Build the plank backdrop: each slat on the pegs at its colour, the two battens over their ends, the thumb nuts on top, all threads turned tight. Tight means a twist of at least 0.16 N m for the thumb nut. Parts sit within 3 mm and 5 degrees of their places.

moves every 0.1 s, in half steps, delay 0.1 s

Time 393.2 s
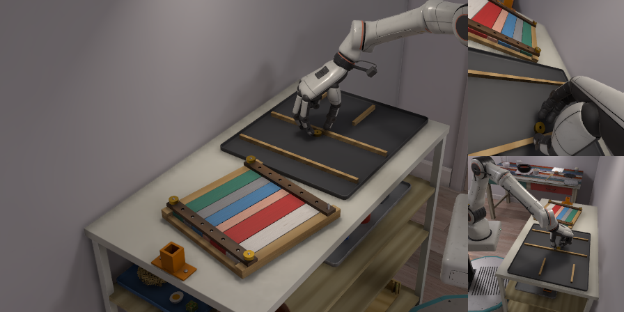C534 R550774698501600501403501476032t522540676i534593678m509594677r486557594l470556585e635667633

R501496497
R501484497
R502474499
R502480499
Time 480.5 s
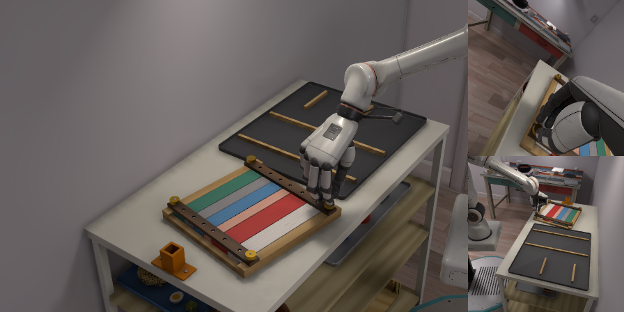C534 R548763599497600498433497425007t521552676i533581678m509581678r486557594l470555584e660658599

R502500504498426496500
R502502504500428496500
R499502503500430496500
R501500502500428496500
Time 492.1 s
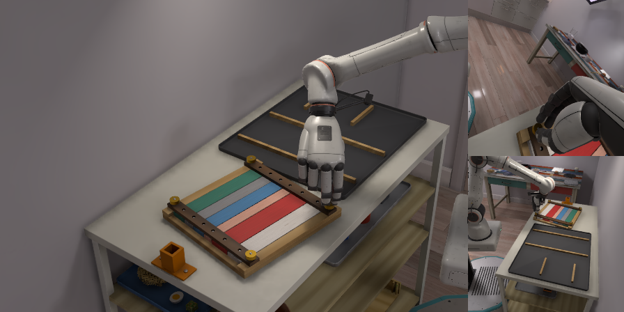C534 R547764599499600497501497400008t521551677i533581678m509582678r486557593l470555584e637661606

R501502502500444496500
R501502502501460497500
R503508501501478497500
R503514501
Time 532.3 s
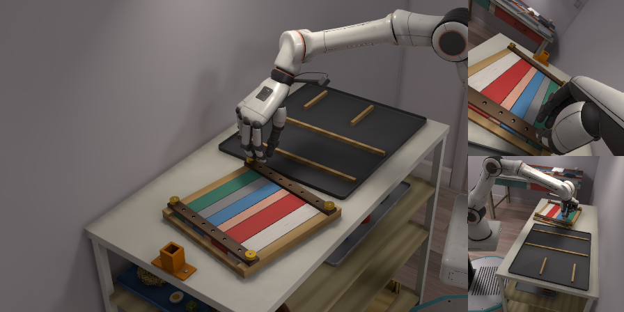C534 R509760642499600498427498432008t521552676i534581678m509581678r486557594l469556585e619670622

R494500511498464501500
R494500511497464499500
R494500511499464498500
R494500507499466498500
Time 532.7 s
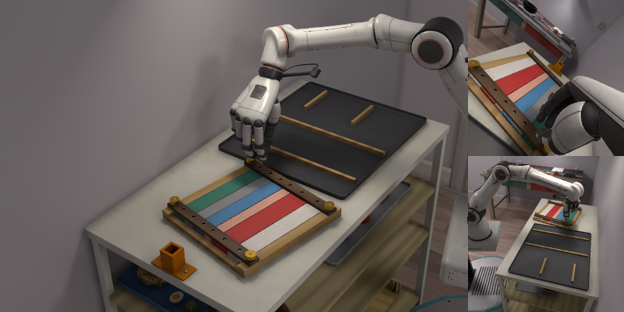C534 R507760645499600497450497414008t521552676i534581678m509581678r486557594l469556585e609678628

R496500506499466498500
R496500506500464500500
R496500506500466500500
R496500506501468497500
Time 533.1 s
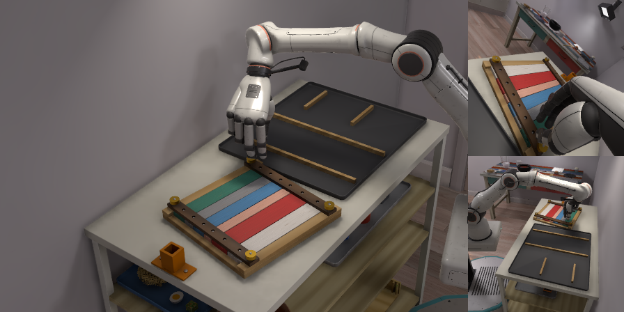C534 R506760647499600497475497403008t521552676i534581678m509581678r486557594l469556585e600688632

R488502513501476497500
R478506524499488498500
R476512527499496498500
R483520522
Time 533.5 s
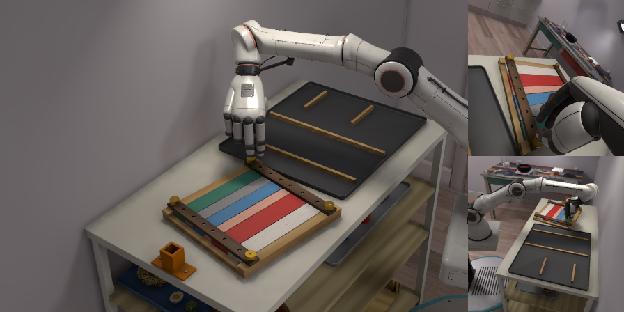C534 R503761650500600496493496400008t521552676i534581678m509581678r486557594l469556585e591702636

R490516513
hold
hold
hold
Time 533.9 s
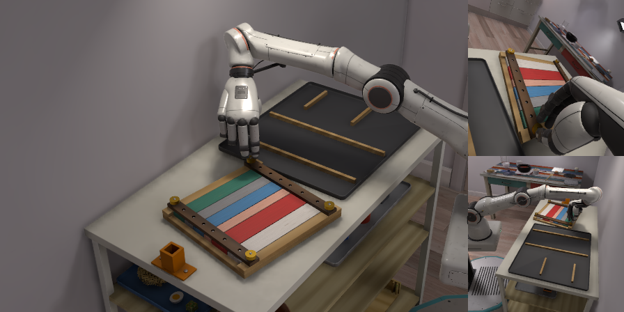C534 R500764653501600496493496400008t521552676i534581678m509581678r486557594l469556585e586712639

hold
R504510500501500502500
R506522500
R506522500501504502500
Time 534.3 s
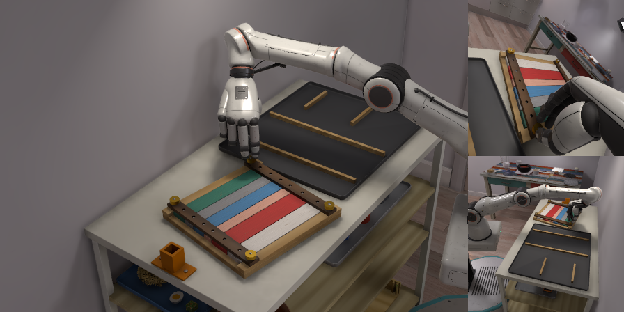C534 R500765653500600497493497400008t521552676i534581678m509581678r486557594l469556585e587711639

R503518501501510502500
R503518503500518500500t501503499i499499500r500500499
R504516505500526500500t501509498i499497499m500500501r500500496l501500497
R504516505502540499500t501514496i499494498m500497500l501501496
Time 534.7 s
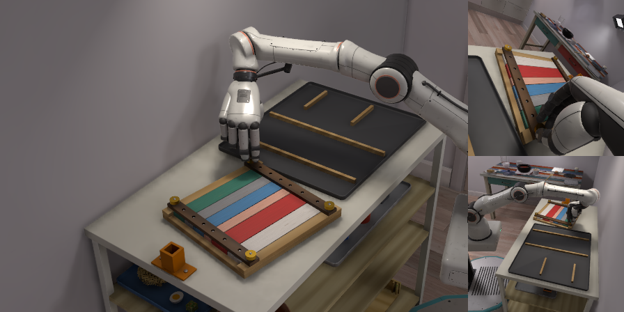C534 R500767653499600496486496401007t521551676i534581678m509579675r486557594l469556585e591703638

R503516503501552497500t501513496i499495498r500500496
R505516502499556498500r500500496l501501496
R506516500500558500500t500507497r500500496
R506516500501558502500t500506498i500499500m500498501r500501496l501501497
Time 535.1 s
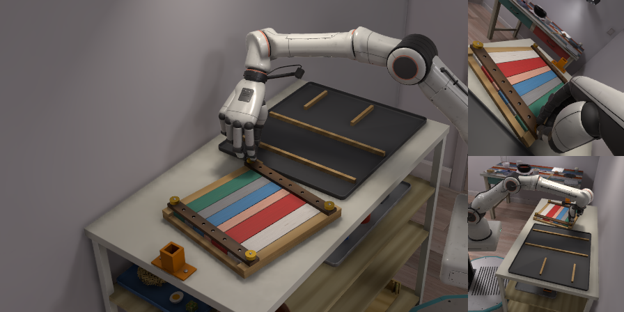C534 R500767653499600497452496412000t522558675i533577676m509578675r486557588l470557580e600689634

R506516500500558500500m500499501r500501496l500501497
R504516500500556500500r499501496l500501497
R506516498502558499500t500505499r499501496l500501497
R506516498502558499500t500504499m500500501l500501497
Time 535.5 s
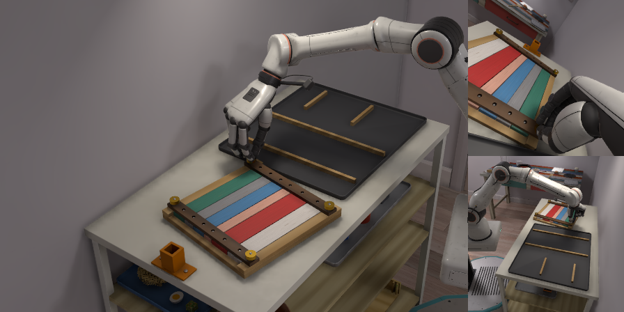C534 R500767653497600497419496441000t522557675i533577676m509577675r486558583l470558576e612676627

R504518498500558500500t500503499i500501500r500502498
R504518498500556500500t500502499m500501501r500502498
R504518498499556498500t500501500i500502501l500500499
R504518498501550497500r499502499
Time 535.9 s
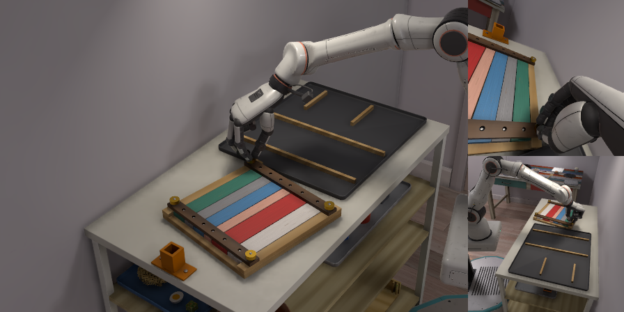C534 R501767653496600499402496481000t522557675i533577676m509578675r486560580l469559573e621668619

R504518498501544497500t500504499i500499500m500500501
R504518498501540497500t500503499i500500499
R504518498502536499500t500502499
R504518500500534500500t500501499i500501500m500501501
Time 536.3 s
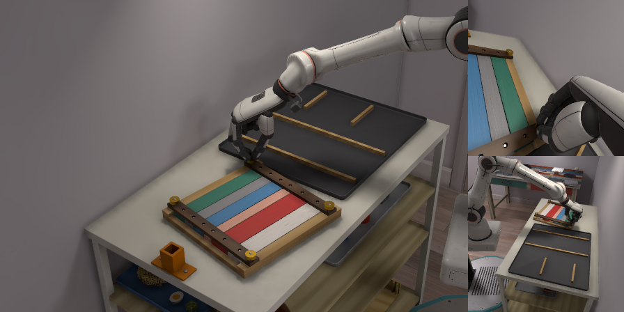C534 R501767653496600500401496516000t522558675i533578677m509578675r485561579l469559572e625665614

R504518500499534498500t500503499i500500501m500500501
R504518500501536497500t500507498i500498500m500498501
R503518501501536497500t500508497i499497499m500498500
R503518501499534498500t500508498
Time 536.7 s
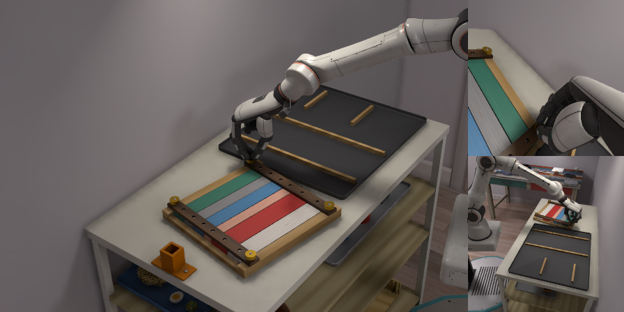C534 R501767652496600501409496541000t522557674i533578677m509578675r485561579l469559572e626664611

R503518501499538498500t500507498i500499499m500499500
R503518501501546497500i500499500m500499501
R503518501501552497500t500505499i500499500m500500501
R501518502499556498500
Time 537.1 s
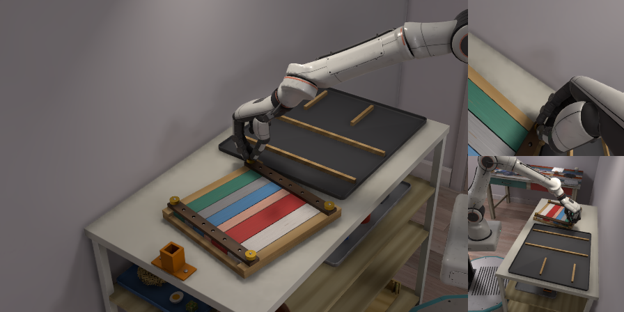C534 R500767652496600502425496566000t522558675i533578676m509577675r485561579l469559572e624665608

R502518504499558498500t501503499i500501500
R501518502501560497500t501501499m500501501
R503516501501560497500t501500500i500502501m500502502
R503516501499558498500
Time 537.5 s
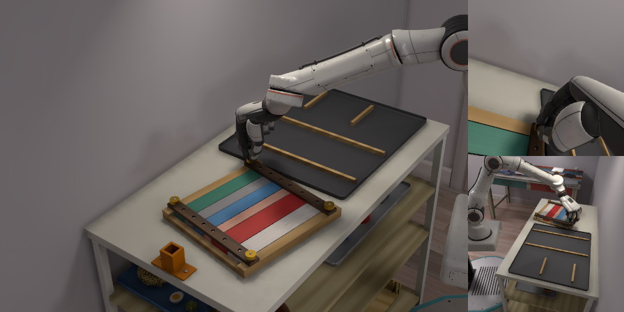C534 R500767652497600503459496591000t520557675i533578676m509577675r485561579l469559572e617668606

R501516502499558498500t502504499i500499500m500500501l501500501
R500516500499558498500l501500500
R502516499499554498500t503503499i500499499m500501501
R502516499499544498500t503502500i500501500
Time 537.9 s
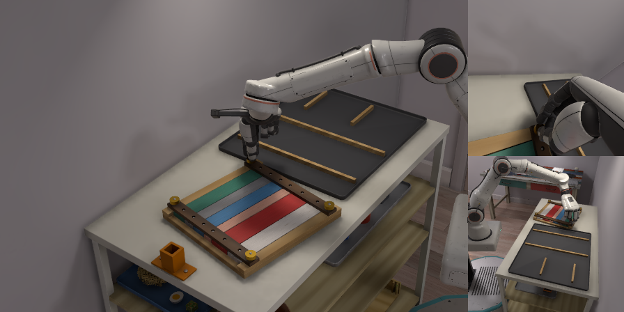C534 R500767652498600503502497600000t519557675i533578677m509578675r485561580l469559572e605676606

R502516499499530498500
R502516499499516498500t503503499i500499500
Ri500499500
hold
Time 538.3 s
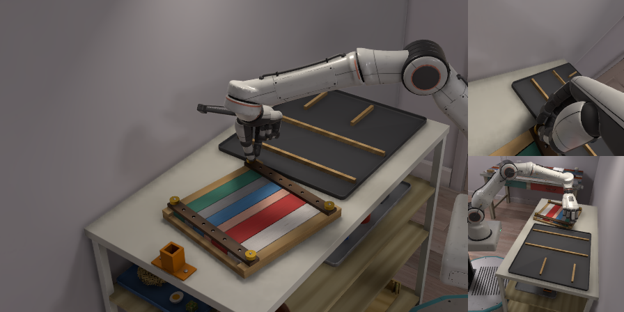C534 R500767652500600504525496597000t519557675i533578677m509578675r485561579l469559572e598682606

R502516499
R502514499
R503508501496502500500t503497501i500505501m500504502r500498503l501498503
R503502501t503488502i501512501m500511503r501495507l501498505
R503498501494502502500t502483502i501514501m500514503r500497512l501497510
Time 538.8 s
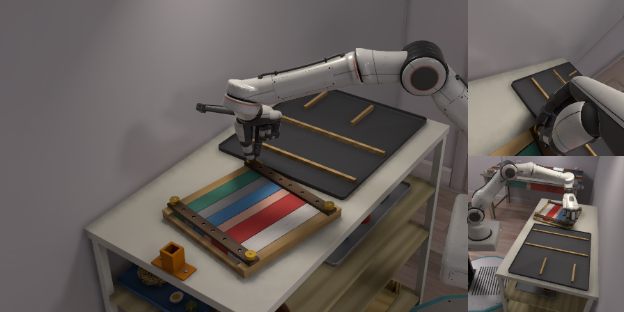C534 R500767652500600502526498597005t521555675i533583678m509580675r486559583l469558575e598682606

R503494501t501483502m500515503l501498508
R503492503t500492501m500507501r500500506l501499505
Rm500501500r500500503l500500503
hold
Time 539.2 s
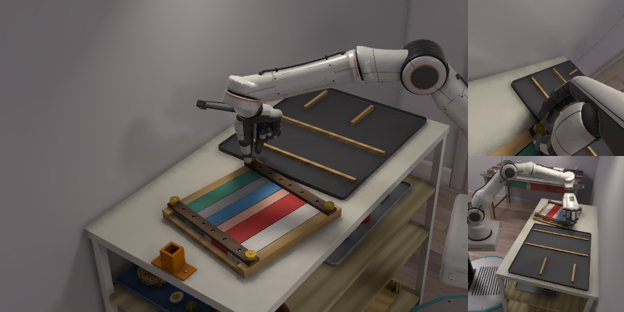C534 R500766652500600500526500596033t521539677i534593678m509594678r486557593l470555583e598681607

Rt500501500
Rl501500500
hold
R502500499
R499506498504498498500
R498512496505498496500
R499514498
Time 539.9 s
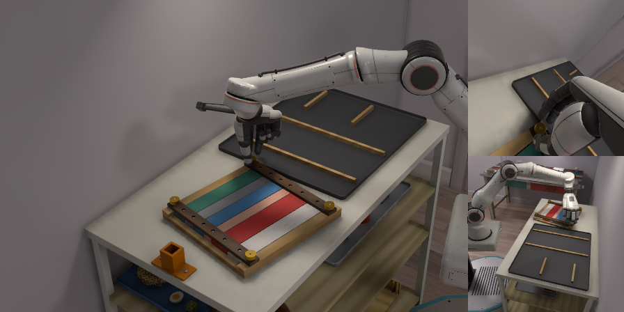C534 R500767652500600502526498597032t521540677i534593678m509593678r486557594l470556585e598682606

R500510500502500499500
R503504501
hold
hold
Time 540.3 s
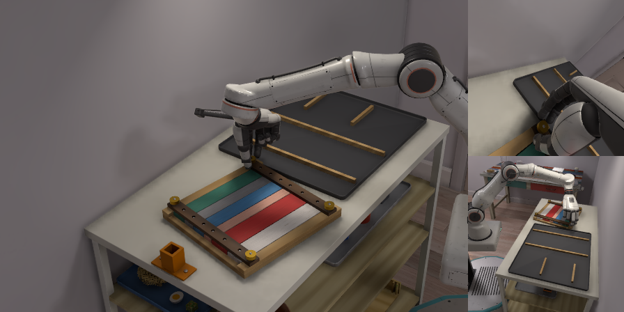C534 R500769652502600503525496597032t521540677i534593678m509593678r486557594l470556585e596683606

Rt500502500i500499500m500499500
Rt500506500i500495500m500495500
Ri500495500
Rt500505500i500494500m500495500
Rt500505500i500495500m500495500
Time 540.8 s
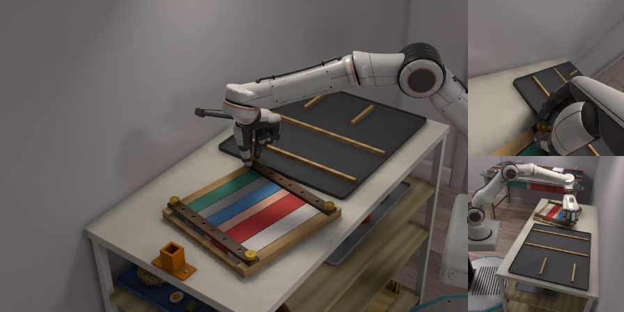C534 R500769652501600503525497597022t522545677i534588678m509589678r486557594l470556585e596683606

Rt500502500i500494500m500495500
Rt500503499i499498499m500499499
Rt501518494i498492497m500493496r500500497l500500498
Rt503532488i497486494m499486493r500500496l501500496
Rt504539484i497482493m499482492r500500496
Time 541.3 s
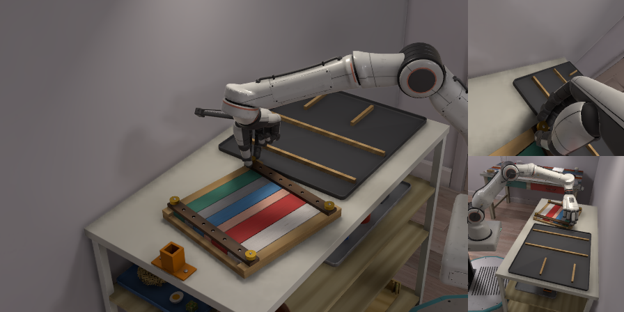C534 R500769652501600503525497597017t521547677i534585678m509586678r486557593l470556584e596683606

Ri497482493r500500496l501501496
Rm499482492r500500496l501501496
Rr500501496
Rt505537484r500501496l500501497
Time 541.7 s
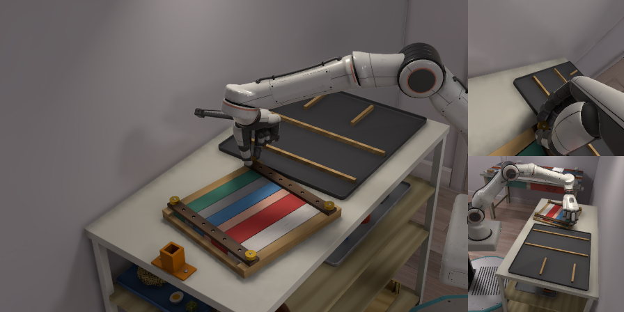C534 R500769652501600503525497597013t521549676i534582677m509585677r486557588l470557579e596683606

hold
Rr500501496l500501497
hold
R503496503r499501497l500501497
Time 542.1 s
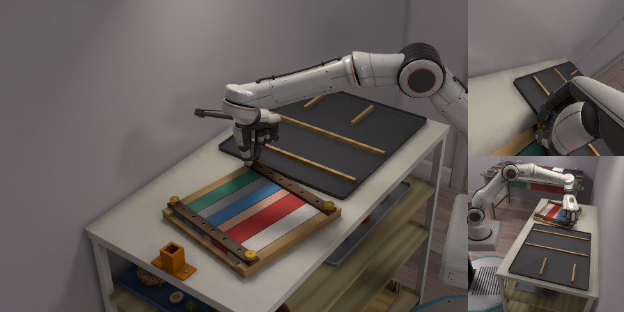C534 R500769652501600503525497597013t521550676i534582677m508585677r486558583l470558575e596683606

hold
Rr499502498l500501499
hold
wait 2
R503496503500506500500
